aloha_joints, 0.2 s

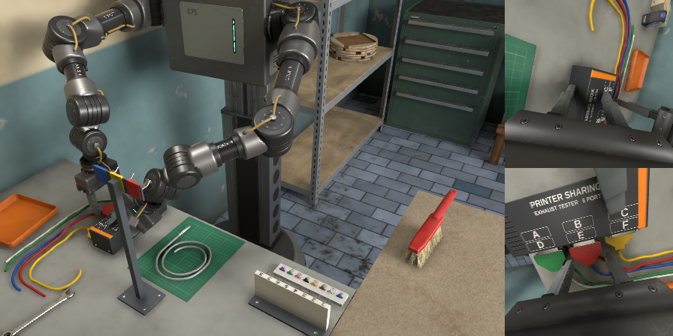R joints 93 4 -126 72 -57 14 75, 582 -104 65, 0 0 -100, 100 -7 0, 57. L joints 64 15 -79 64 -45 -2 -53, 640 -5 54, 22 -64 -74, -6 -77 64, 50. Torso joints 819. Base. Camera 1273 729 839, -74 -39 -56, -45 89 -2
[1.116, 0.263, -1.377, 1.121, -0.778, -0.035, -0.920, 0.46, 1.619, 0.073, -2.196, 1.251, -0.987, 0.236, 1.302, 0.51, 0.819, 0.000, 0.000, 0.000]

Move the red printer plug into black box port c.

[1.110, 0.232, -1.400, 1.064, -0.777, -0.034, -0.938, 0.38, 1.610, 0.053, -2.199, 1.214, -0.988, 0.253, 1.291, 0.51, 0.818, 0.000, 0.000, 0.000]
